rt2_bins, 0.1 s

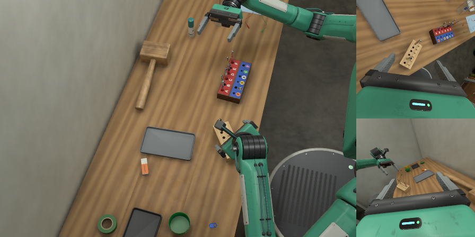R 619 -209 228, 19 98 -7, 97 -20 -16, 110. L 471 142 168, 32 -53 -78, -55 -78 31, 110. Camera 409 748 1311, 19 -47 -86, -96 -29 -5

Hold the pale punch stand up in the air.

0 128 128 128 128 128 128 0 127 128 126 134 120 116 0
